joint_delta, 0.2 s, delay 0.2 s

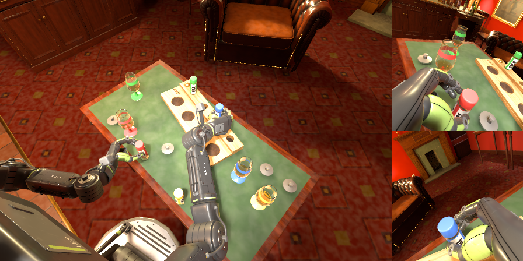R joints 37 10 -44 75 -22 -57 133, 681 -86 906, 73 45 -52, 52 -85 -1, 24, tips 15 27 124, 24 66 125, 6 67 125, -10 42 56, -22 42 51. L joints 9 31 -65 128 -41 -91 145, 389 105 885, 72 -39 -57, -48 -88 0, 37, tips 15 -22 124, 24 -74 125, 6 -74 125, -10 -40 65, -21 -39 59. Torso joints 462. Base. Camera 189 -252 1578, 47 26 -85, 50 -87 1

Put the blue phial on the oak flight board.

R492493500474480523518485t503517495i499492498m499492498r500501500l500500500 L504493503481503511504505t500504500i500499500m500499500r500500501l500500501 B500500500
